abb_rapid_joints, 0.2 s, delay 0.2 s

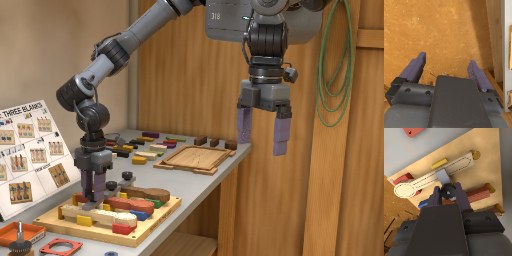R joints 43 23 -68 76 -77 -40 109, 440 -123 955, 0 0 -100, 35 -94 0, 32. L joints -35 111 16 133 -63 -1 142, 317 378 1194, 0 0 -100, 0 -100 0, 94. Torso joints 757. Base. Camera 1069 1159 1456, -58 -78 -22, -81 59 4
T_ROB_R: MoveAbsJ [43.3,23.0,-68.2,75.8,-76.8,-40.3,109.3], vmax, fine, tool0;
T_ROB_R: g_MoveTo 32.4;
T_ROB_L: MoveAbsJ [-35.1,111.0,16.0,132.8,-63.2,-1.0,141.8], vmax, fine, tool0;
T_ROB_L: g_MoveTo 94.0;
Set_torso [757.4];
Set_base [0.0,0.0,0.0];

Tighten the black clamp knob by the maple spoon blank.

T_ROB_R: MoveAbsJ [43.4,23.0,-68.5,75.8,-76.5,-40.1,131.3], vmax, fine, tool0;
T_ROB_R: g_MoveTo 47.4;
T_ROB_L: MoveAbsJ [-35.0,111.0,15.9,132.8,-63.3,-1.0,141.8], vmax, fine, tool0;
Set_base [0.0,-0.1,0.0];
